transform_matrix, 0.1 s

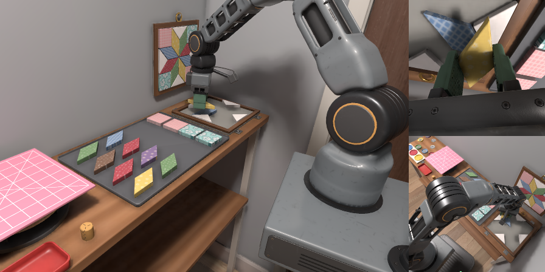R 506 -217 58, -1 0 -100, -32 95 1, 39. Camera 140 590 409, 34 -81 -47, -90 -43 7
matrix: -0.948 -0.319 -0.015 0.506 -0.319 0.948 0.004 -0.217 0.013 0.008 -1.000 0.058; gripper: 0.039

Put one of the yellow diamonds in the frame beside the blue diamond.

matrix: -0.861 -0.508 -0.015 0.518 -0.508 0.861 0.000 -0.253 0.013 0.008 -1.000 0.056; gripper: 0.036
